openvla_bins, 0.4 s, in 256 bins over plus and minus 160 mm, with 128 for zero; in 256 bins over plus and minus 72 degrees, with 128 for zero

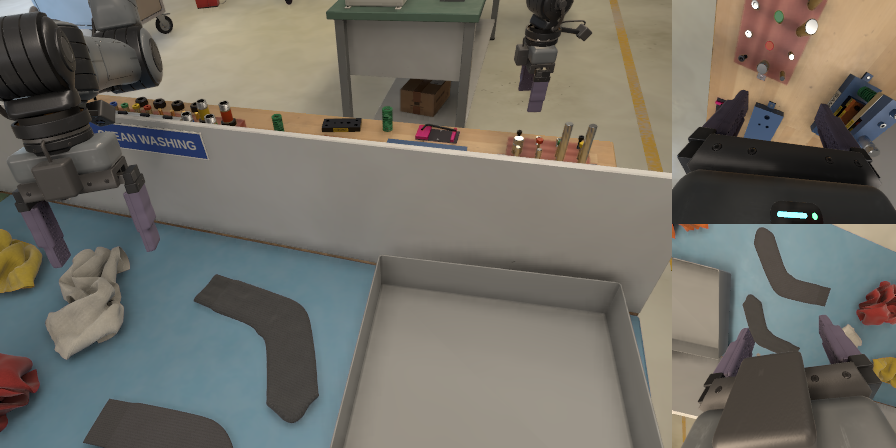R -267 24 526, 13 88 46, -98 18 -6, 94. L 445 -294 1045, 9 74 66, -11 67 -73, 94. Base. Camera 727, -9 -74 -66

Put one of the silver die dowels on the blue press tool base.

128 128 128 128 128 128 255 134 167 166 128 127 127 155 128 128 128
